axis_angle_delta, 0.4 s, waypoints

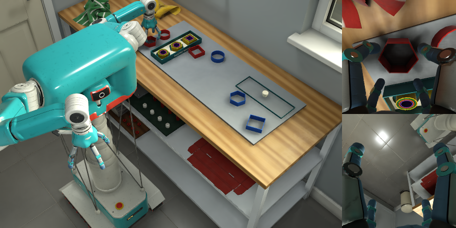R 431 -241 388, 0 0 -100, 0 100 0, 126, tips 0 -73 123, 72 0 123, 0 72 123, -72 0 123. L -243 570 65, -1 0 -100, -45 89 0, 79, tips 0 46 123, 46 0 123, 0 -46 123, -46 0 123. Base. Camera 1206 -560 1459, -50 44 -75, 67 74 -2

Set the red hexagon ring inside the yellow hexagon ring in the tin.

right position: 0.0 0.0 0.0; thumb: 0.0 0.0 0.0
left position: -0.1 -0.1 -2.1; rotation: 0.05 0.26 0.96 0.1; gripper: 7.9; thumb: 0.0 0.0 0.0; index: 0.0 0.0 0.0; middle: 0.0 -0.1 0.0; ring: 0.0 0.0 0.0
